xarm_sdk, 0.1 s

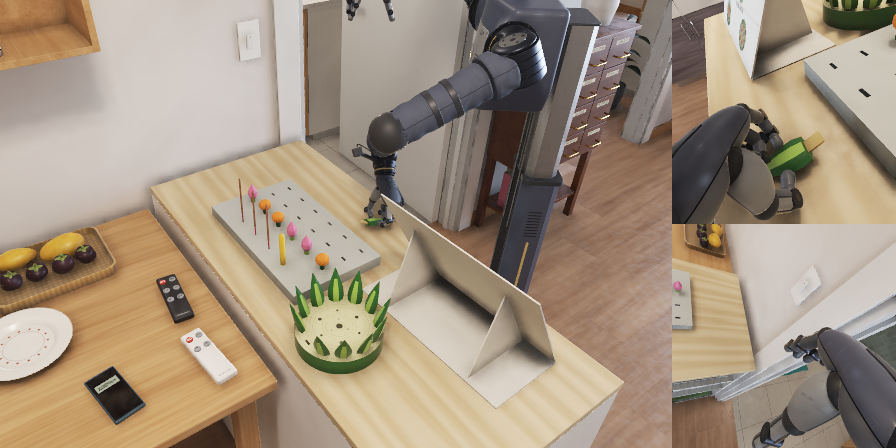R 402 -181 455, 0 0 -100, 100 0 0, 96, tips 15 -12 123, 21 106 124, 4 106 125, -13 107 122, -28 104 102. L 366 206 5, 33 23 -91, 58 -82 0, 16, tips 17 -25 106, 18 -68 108, 6 -44 67, -10 -42 60, -22 -40 54. Base. Camera 412 1485 959, 4 -80 -60, -100 -6 2
right.set_servo_cartesian([402.1, -180.8, 455.3, -180.0, 0.0, 90.0])
right.set_gripper_position(850)
right.move_thumb(14.9, -12.0, 123.1)
right.move_index(21.1, 105.7, 124.2)
right.move_middle(4.0, 106.2, 125.3)
right.move_ring(-12.5, 106.7, 121.6)
right.move_little(-28.2, 104.4, 102.2)
left.set_servo_cartesian([365.8, 206.3, 5.4, 179.9, -24.0, 35.3])
left.set_gripper_position(141)
left.move_thumb(17.3, -24.9, 106.5)
left.move_index(17.7, -67.6, 107.6)
left.move_middle(6.2, -44.0, 67.2)
left.move_ring(-10.4, -41.8, 59.6)
left.move_little(-21.8, -40.2, 54.1)
base.move(0.0, 0.0, 0.0)

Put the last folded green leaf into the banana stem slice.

right.set_servo_cartesian([402.2, -181.0, 455.2, -180.0, 0.0, 90.0])
left.set_servo_cartesian([368.1, 203.4, 4.3, 180.0, -24.0, 35.3])
left.set_gripper_position(125)
left.move_thumb(17.3, -25.4, 106.9)
left.move_index(17.7, -66.1, 107.6)
left.move_middle(6.3, -44.0, 67.3)
left.move_ring(-10.5, -42.3, 59.0)
left.move_little(-21.4, -40.2, 54.2)
